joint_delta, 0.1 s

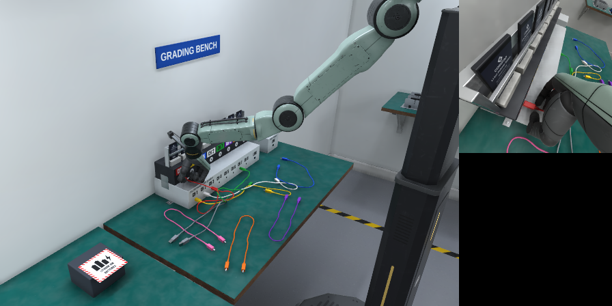R joints -33 35 45 -21 -80 133, 652 288 96, 24 34 -91, 2 -94 -35, 8, tips 22 37 129, 23 76 131, 8 53 89, -13 48 79. Torso joints 838. Base. Camera -300 1133 860, 58 -68 -45, -75 -66 2

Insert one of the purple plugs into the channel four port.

R499487530501484495504t500496500i500503500m500500500r500500500
